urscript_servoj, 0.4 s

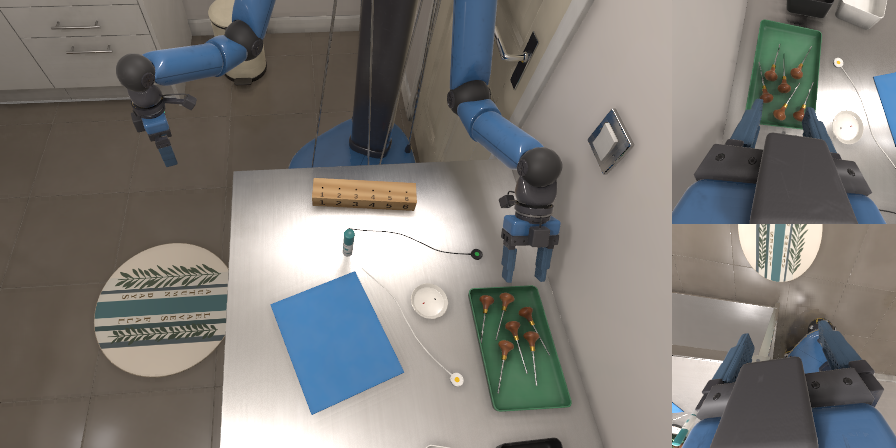R joints 15 29 87 0 -113 31, 586 -347 886, 5 -1 -100, -71 -71 -3, 94. L joints 33 23 94 6 -76 -9, 612 535 925, 60 27 -75, 40 -91 0, 58. Torso joints 637. Base. Camera 1092 290 1757, -46 -16 -87, -37 93 2
servoj([0.2557, 0.5095, 1.5206, 0.0035, -1.9763, 0.5324]) # right
rq_move(0) # right
servoj([0.5789, 0.3974, 1.6482, 0.1084, -1.3303, -0.1497]) # left
rq_move(97) # left
set_torso([0.637])
set_base([0.000, 0.000, 0.0000])

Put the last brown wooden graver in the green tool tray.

servoj([0.2551, 0.5101, 1.5193, 0.0033, -1.9758, 0.5328]) # right
servoj([0.5814, 0.3315, 1.8168, 0.1075, -1.4345, -0.1405]) # left
rq_move(4) # left
